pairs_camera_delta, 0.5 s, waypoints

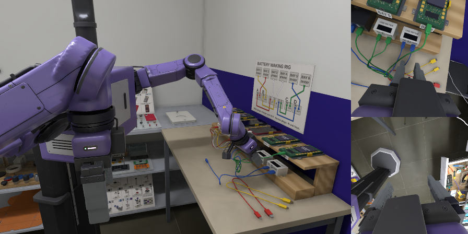R -126 132 390, 1 95 30, 21 29 -93, 94. L 316 170 893, 57 70 43, 35 27 -90, 26. Base. Camera 556, -1 -95 -30

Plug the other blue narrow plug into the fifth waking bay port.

R: position x=+0 y=+0 z=+0 | L: position x=-104 y=-20 z=+32 rotation rx=-2.9 ry=-36.9 rz=-7.3 | base forward=+0 left=+0 turn_left=+0.0
